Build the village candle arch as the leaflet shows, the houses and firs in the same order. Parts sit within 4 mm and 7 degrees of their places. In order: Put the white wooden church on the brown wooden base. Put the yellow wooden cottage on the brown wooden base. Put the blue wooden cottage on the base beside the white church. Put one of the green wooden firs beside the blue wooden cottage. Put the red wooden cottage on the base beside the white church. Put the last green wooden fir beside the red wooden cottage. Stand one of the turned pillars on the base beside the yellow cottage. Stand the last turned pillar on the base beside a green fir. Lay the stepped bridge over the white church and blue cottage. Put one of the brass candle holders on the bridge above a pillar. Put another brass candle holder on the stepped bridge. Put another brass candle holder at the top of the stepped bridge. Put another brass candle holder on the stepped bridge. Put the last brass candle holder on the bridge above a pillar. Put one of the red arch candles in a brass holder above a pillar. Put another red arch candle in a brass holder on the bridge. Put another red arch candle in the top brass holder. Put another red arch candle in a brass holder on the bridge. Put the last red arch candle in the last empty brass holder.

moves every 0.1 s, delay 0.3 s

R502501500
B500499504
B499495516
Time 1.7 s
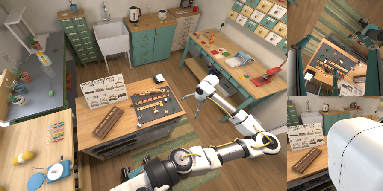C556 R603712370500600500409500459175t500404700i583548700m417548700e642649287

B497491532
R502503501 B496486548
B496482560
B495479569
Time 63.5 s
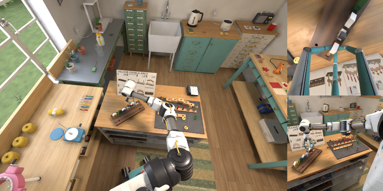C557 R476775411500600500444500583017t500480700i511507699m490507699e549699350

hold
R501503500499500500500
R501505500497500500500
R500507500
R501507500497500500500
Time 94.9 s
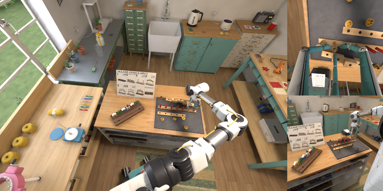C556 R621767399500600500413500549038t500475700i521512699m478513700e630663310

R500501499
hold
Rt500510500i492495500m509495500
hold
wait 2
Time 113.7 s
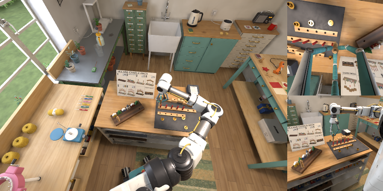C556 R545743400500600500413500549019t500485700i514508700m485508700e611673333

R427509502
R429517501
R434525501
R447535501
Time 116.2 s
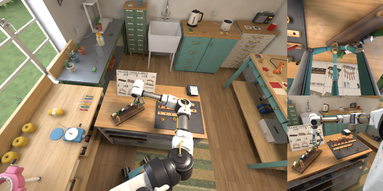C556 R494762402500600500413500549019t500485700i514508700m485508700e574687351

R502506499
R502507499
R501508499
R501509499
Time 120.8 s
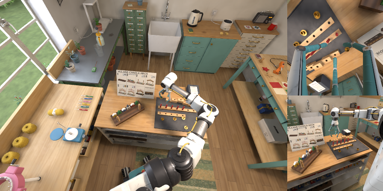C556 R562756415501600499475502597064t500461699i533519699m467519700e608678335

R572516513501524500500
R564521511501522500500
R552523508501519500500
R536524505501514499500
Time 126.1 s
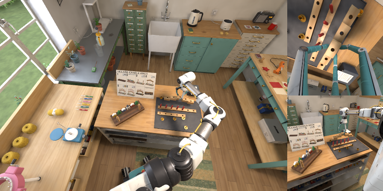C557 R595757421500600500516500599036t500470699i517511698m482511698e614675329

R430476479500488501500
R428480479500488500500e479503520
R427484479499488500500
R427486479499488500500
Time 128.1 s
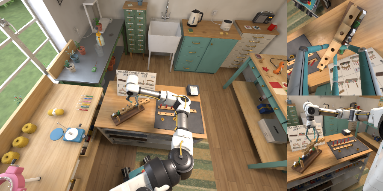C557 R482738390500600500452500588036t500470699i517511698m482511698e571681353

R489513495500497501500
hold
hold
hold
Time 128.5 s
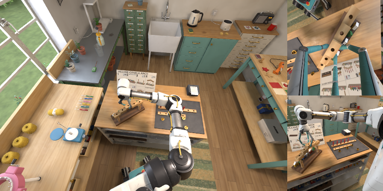C557 R469743386500600500444500583036t500470699i517511698m482511698e558683355

hold
R502500499
hold
R503500499
R504500500
hold
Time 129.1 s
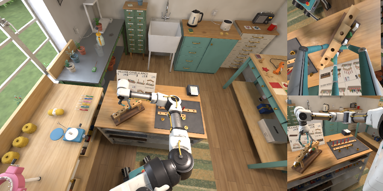C556 R468744386500600500444500583036t500470699i517511698m482511698e557684355

hold
R502500499
hold
hold
R501501500500500499500
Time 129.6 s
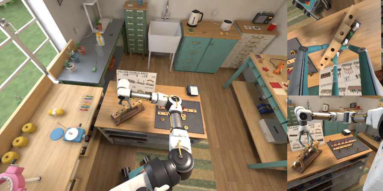C557 R469744386500600500444500583036t500470699i517511698m482511698e558684355

R500503501499500497500
R499505501499500496500
R500506501
R501506500
R502506499
R502507499
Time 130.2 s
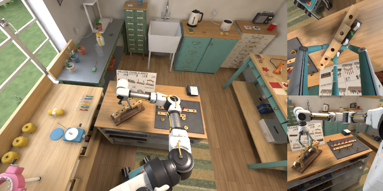C557 R468745387502600499444502583036t500470699i517511698m482511698e556684355

R502508499
R502508499
R502508499
R502508499
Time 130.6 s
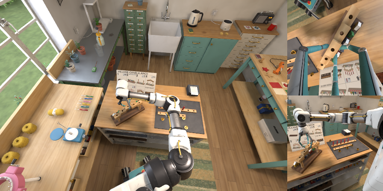C557 R469747387503600499444503583036t500470699i517511698m482511698e555685355

R501506499
hold
hold
hold
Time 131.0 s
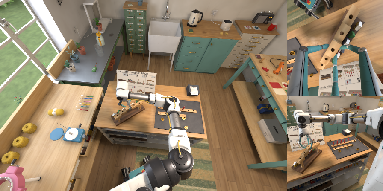C557 R469750387503600499444503583036t500470699i517511698m482511698e555686355

hold
Rt500502500i502500501m499500501
R502501499t500501500i501500500
Rt500501500i500499500m500499500
R502500499t500500499i500500499m499499499
R502494499t500499500i502500500m499500500
R503486499t500498500i503501500m497501500
R508474498t500496500i504501500m496502500
R517466497t500491500i512506501m488506500
R535467494500500501500t500493500i512506501m488506500
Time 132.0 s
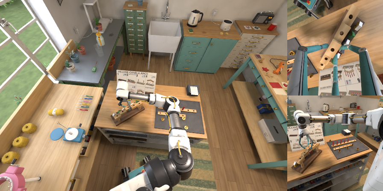C556 R469750387503600499444503583039t500467699i518513698m481513699e555686355

R551473491t500498500e543479499
R566483489t500502500e559477494
R572491488i502500500e563479489
R575499487m499500501
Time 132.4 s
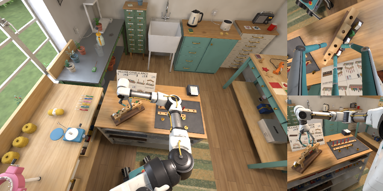C556 R473741386503600499444502583060t500459700i529518699m471518699e559683355

R574503487
R574507486499500501500
R574510487
R573514487
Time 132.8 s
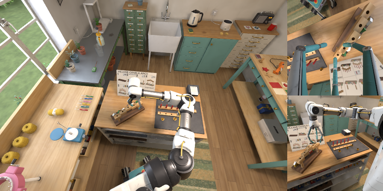C556 R493736383502600500444501583064t500461700i533519699m467519699e580677352

R572519487500500500500
R570525488
R567531488
R563538489500500501500
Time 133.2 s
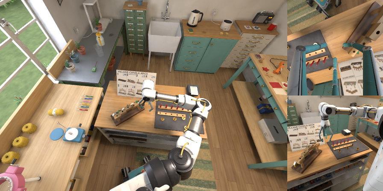C556 R515739379501600499444501583064t500461700i533519699m466519700e601675342

R558546490
R550554491
R541560493
R529561495
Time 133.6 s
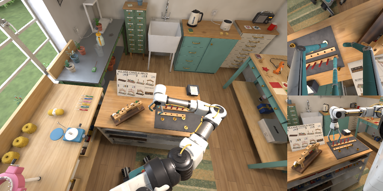C556 R536748376501600499444501583064t500461700i533519699m466519700e617672329

R520558496
R512549497501500501500
R506538498
R503524499
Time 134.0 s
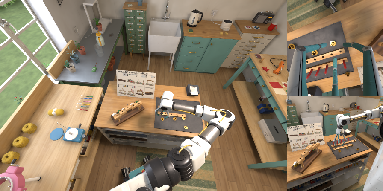C556 R549763374500600499444501583064t500461700i533519699m466519700e623671321

hold
hold
hold
hold
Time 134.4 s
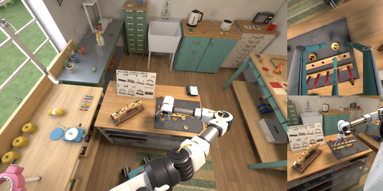C556 R552778374499600499444500583064t500461700i533519699m466519700e623674320

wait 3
R501501500
hold
hold
R501507499500500499500t500506500i495498500m505497500
R501513499t500511500i490495500m510494500
R501518499t500512500i490494500m511494500
R501517500t500512500i490494500m510494500
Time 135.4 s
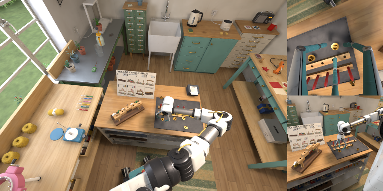C556 R552779374499600500444500583064t500461700i533519699m466519700e623675320

R501513500t500508498i491494498m510494497
Rt500501500i499500500m502499500
Rt500503499i497498499m504498499
Rt500513497i485491495m515491495
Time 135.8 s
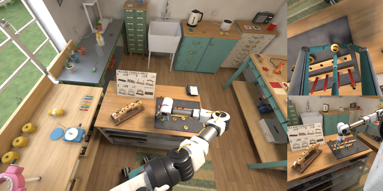C556 R552784374500600500444500583035t500477700i521512699m479512700e622677321

Rt500501501i500500501m500500501
Rm495503502
Rt500503502i498499503m500500503
Ri495497501
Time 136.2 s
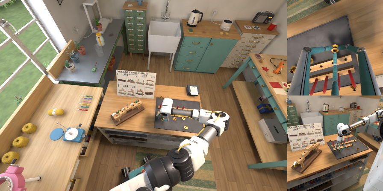C556 R552785374500600500444500583015t500485697i512507697m489506697e621678321

Rm505497500
hold
Rt500502499i497498499m503498499
Rt500503499i496498498m504497498
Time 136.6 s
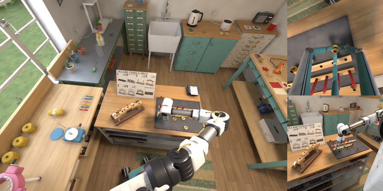C556 R552785374500600500444500583017t500485700i513508700m487508700e621678321

Rt500504498i494497497m506497497
Rt500504498i494497497m506496497
Rt500505498i493496497m507496497
Ri492496498
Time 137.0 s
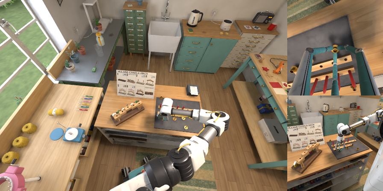C556 R552785374500600500444500583015t500486700i512507700m488507700e621678321

hold
hold
R501494499
R501486499500499500500
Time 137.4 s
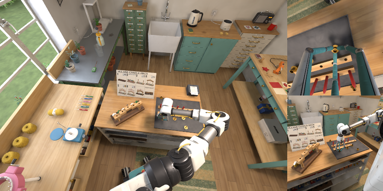C556 R552785374500600500444500583014t500486699i512507699m488507699e621678321

R499472499501498500500
R496461499500497500500
R489450499500495500500
R481443499500494500500
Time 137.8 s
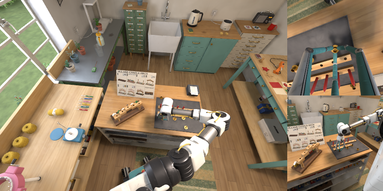C556 R552782374500600500444500583014t500486699i512507700m488507699e622677321

R470442498500494500500
R461444497500494500500e482498523
R452450497500494500500e472506531
R446456497500493500500e465509536
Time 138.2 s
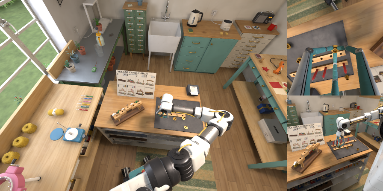C556 R548767374500600500440500580014t500486699i512507700m488507699e623673321

R440464496499493500500e456513541
R436470496499493500500
R433476496500494500500
R432480496500494501500
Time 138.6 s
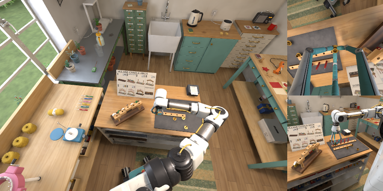C556 R533751373500600501434500575014t500486699i512507700m488507699e617673328

R431484496500494501500
R431488495500493501500
R430491496500493501500
R430494495500493500500e429506529
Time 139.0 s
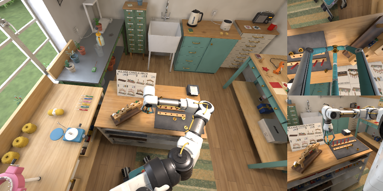C556 R512743372500600500429500570014t500486699i512507700m488507699e602677340

R430495496500494500500e427503526
R429497495501494501500
R429498495501494501500
R430501495501493501500
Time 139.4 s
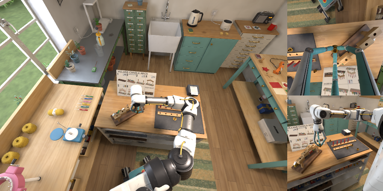C556 R492740371500600500425500566014t500486699i512507700m488507699e583681350

R430504496501493501500
R432509496500493501500
R440516496500494501500
R452521496500495501500
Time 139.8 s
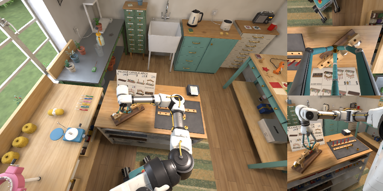C556 R467739369500600500420500560014t500486699i512507700m488507699e562681355

R469524497
R484523498501498501500
R494516499
hold
